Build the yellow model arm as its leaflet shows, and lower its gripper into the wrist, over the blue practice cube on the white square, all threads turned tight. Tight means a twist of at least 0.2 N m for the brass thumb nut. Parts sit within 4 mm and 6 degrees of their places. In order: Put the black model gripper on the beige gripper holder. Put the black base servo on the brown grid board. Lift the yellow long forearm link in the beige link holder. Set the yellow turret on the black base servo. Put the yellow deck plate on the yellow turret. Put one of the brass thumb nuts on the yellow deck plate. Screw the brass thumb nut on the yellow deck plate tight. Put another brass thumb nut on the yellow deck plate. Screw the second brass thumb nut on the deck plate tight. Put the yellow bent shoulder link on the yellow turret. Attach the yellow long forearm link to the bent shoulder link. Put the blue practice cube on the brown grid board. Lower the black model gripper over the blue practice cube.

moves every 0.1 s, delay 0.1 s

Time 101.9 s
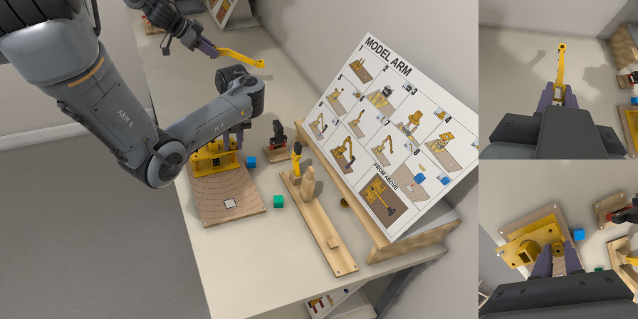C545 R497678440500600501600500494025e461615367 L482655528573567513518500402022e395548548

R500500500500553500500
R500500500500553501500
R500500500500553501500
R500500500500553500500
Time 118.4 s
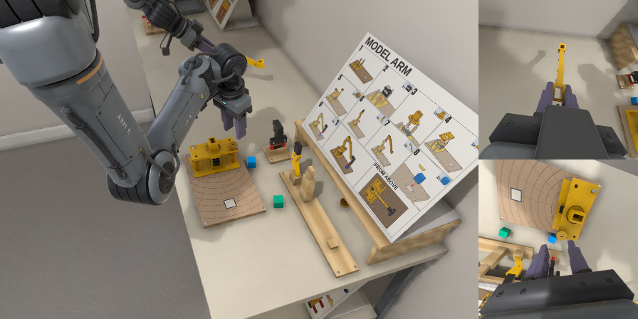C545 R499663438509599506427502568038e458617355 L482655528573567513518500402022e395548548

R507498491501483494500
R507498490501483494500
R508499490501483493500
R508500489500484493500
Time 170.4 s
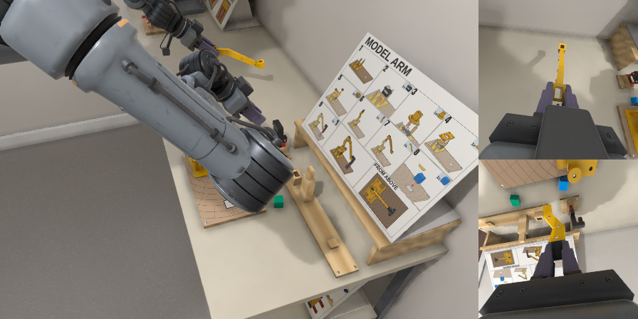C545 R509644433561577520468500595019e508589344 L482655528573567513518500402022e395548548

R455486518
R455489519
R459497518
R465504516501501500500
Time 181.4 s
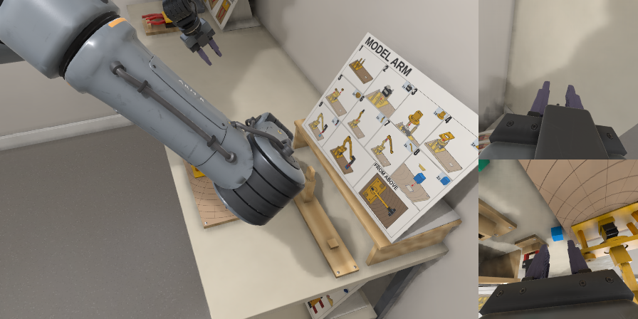C545 R510684437498582557400500496037e506589332 L480660529545588517425547454034e401546549

R499516511
R499514510
R500511508
R500507505
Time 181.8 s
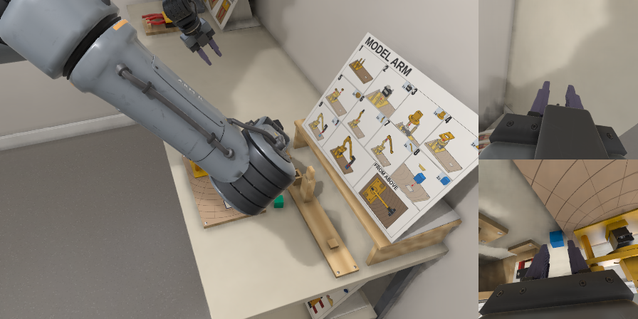C545 R510690442498582557400500496037e504593339 L480660529545588517425547454034e401546549

R500504502
hold
R500500500
R500500500500500500463
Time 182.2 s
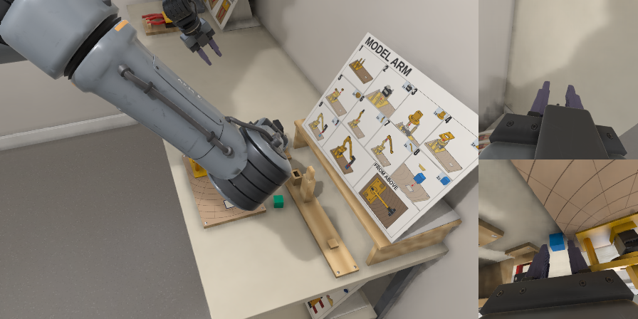C545 R510692443498582557400500496037e504593340 L480660529545588517425547454034e401546549

R500500500
hold
hold
hold
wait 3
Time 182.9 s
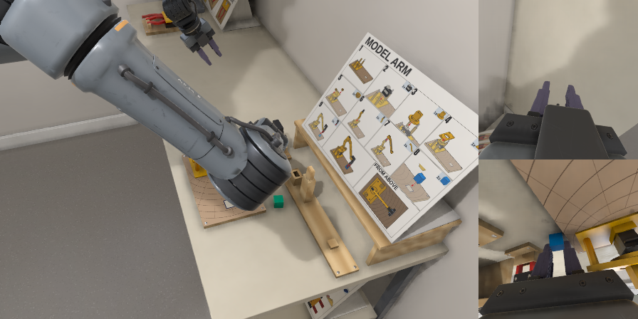C545 R510692443498582557400500496024e504593340 L480660529545588517425547454034e401546549

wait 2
R500493500
R500486498
R500482486499498500500
R500482473500497500500e508484472
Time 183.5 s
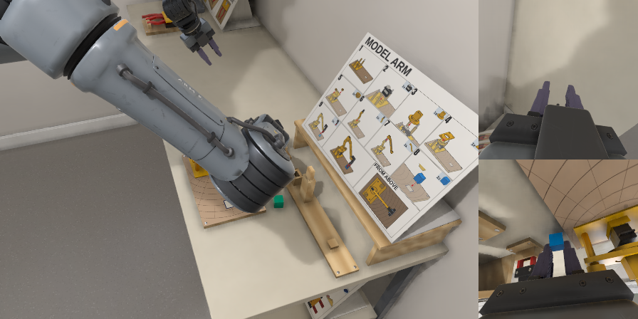C545 R510687440497582557400500495024e506591335 L480660529545588517425547454034e401546549

R499486461500496500500
R496491454500495500500
R495493452500494500500
R494494452500494501500
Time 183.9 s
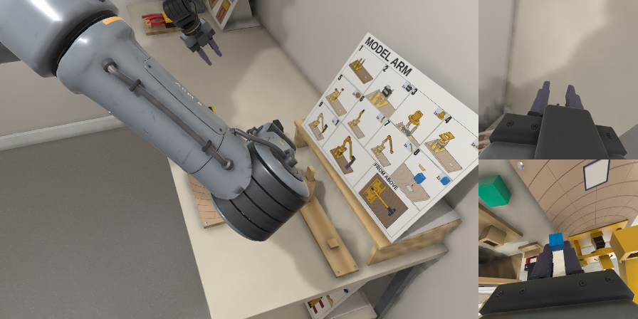C545 R509682421494582556401500488024e506583318 L480660529545588517425547454034e402546549

R493495453500495501500
R489498454500494500500
R482502458500492500500e493485473
R477506468500491501500
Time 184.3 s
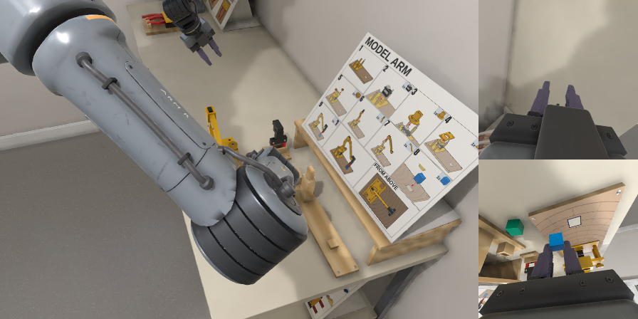C545 R503681400488582555402500478024e502576303 L480661529545588517425547454034e402546549

R477509494500492500500
R480512517500494500500
R488510522
R494507513500499500500
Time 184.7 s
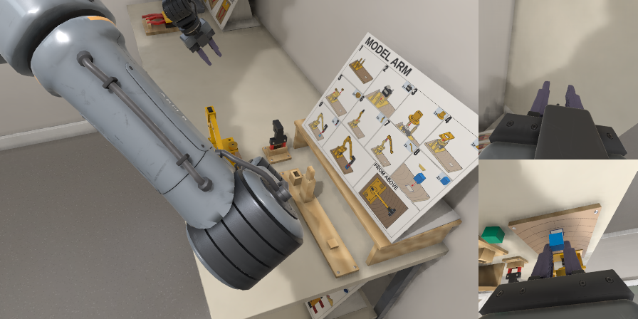C545 R495685403482582554405500469024e502580307 L480660529545588518425547454034e401546549

R498504504
R500501501
hold
hold
R501502500
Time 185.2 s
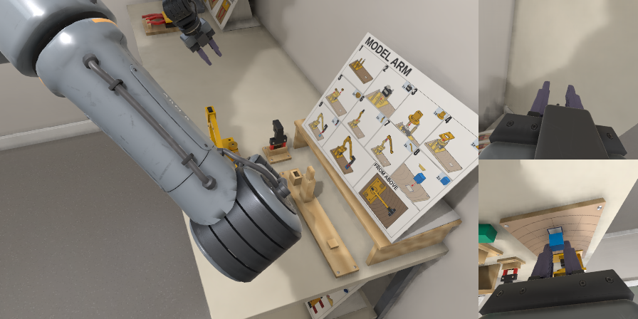C545 R494686404482582554405500469024e502581308 L480660529545588517425547454034e402546549

R501504501
R500504501
R500504500
R500505500
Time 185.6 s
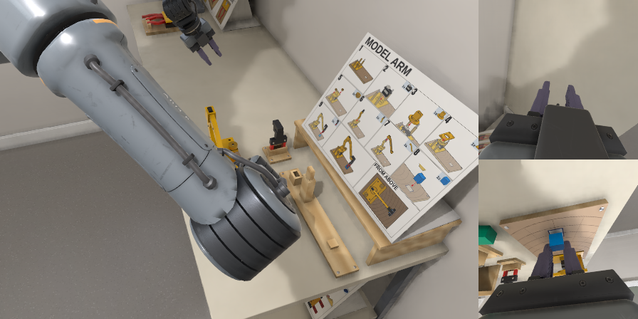C545 R495688404482582554405500469024e502582309 L480660529545588517425547454034e402546549

R500504500
R499502500
hold
hold
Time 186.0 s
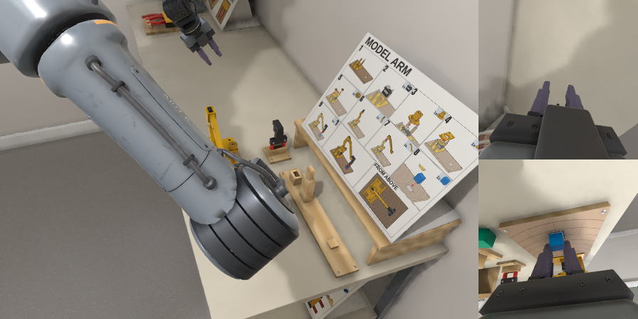C545 R495689404482582554405500469024e502583309 L480660529545588517425547454034e402546549

hold
R500500500501500500513
hold
hold
hold
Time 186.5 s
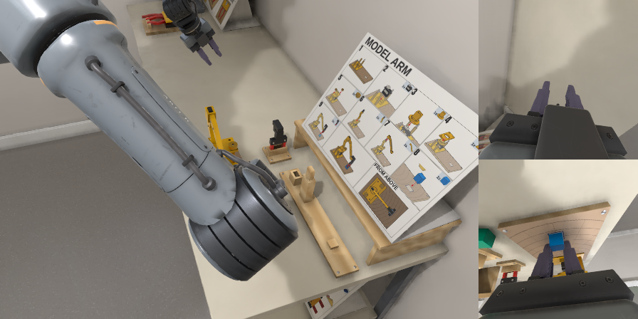C545 R494689404482582555405500469024e502583309 L480660529545588517425547454034e402546549

hold
hold
R501497498
R502490494
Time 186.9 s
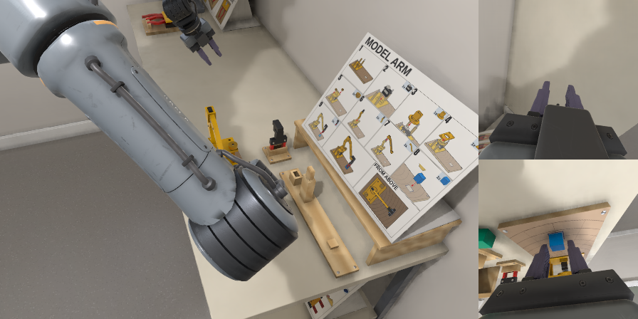C545 R494689404482582555405500469037e502582309 L480660529545588517425547454034e402546549

R504482488
R506476483
R512470489
R519466502501500501500e509480494
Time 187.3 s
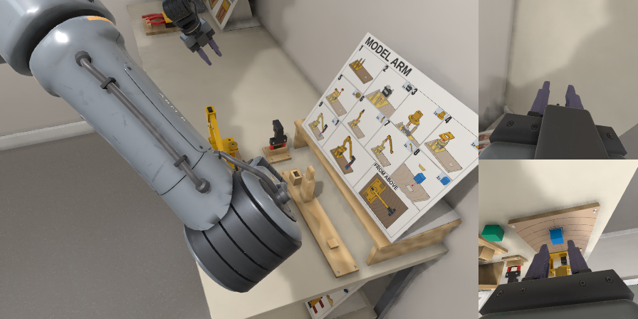C545 R497680399483582555405500469037e502575301 L480660529545588517425547454034e401546549

R526467518501500501504
R530473530501500501500
R531480537502500501500
R532484539
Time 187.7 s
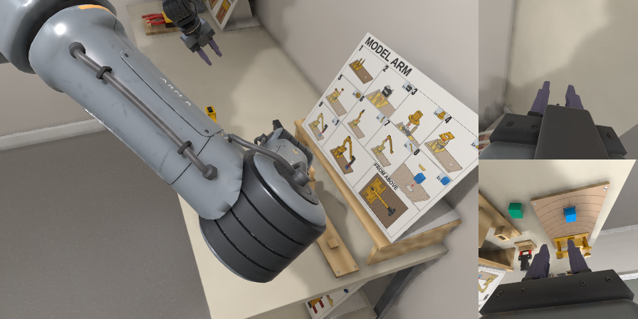C545 R509667408482580556405500469037e509571308 L480660529545588517425547454034e402546549

R531487541501500500500
R530489543501500500500e518499539
R527491544501500501500
R526493545501500500500
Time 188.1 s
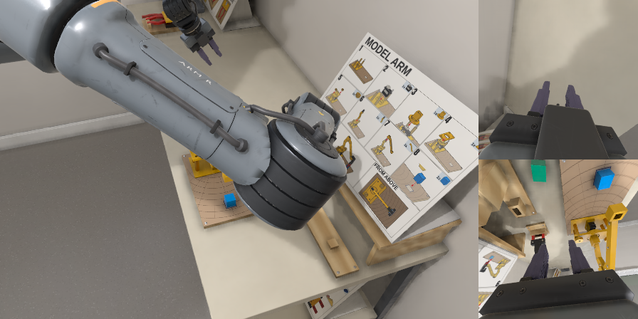C545 R522661426481579558405500469041e516571325 L480660529545588517425547454034e402546549

R521496545501500500500
R515499544502500500500
R509502536
R502504523
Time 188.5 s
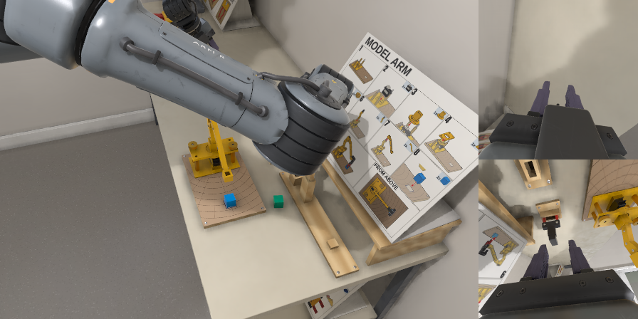C545 R531660446480578560405500469041e519573343 L480660529545588518425547454034e402546549

R499503512500500500500
hold
hold
R500500500
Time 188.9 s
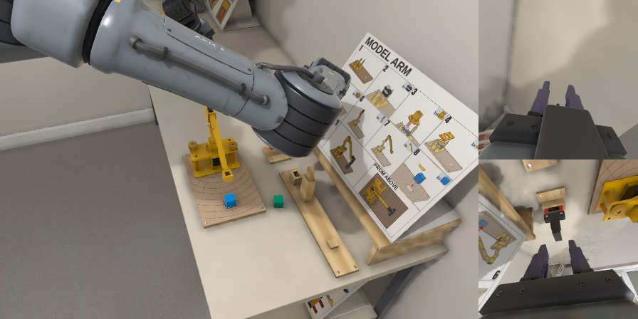C545 R531661451480578560405500469041e519574347 L480660529545588517425547454034e402546549

hold
R500502501
R499505503
R497509507
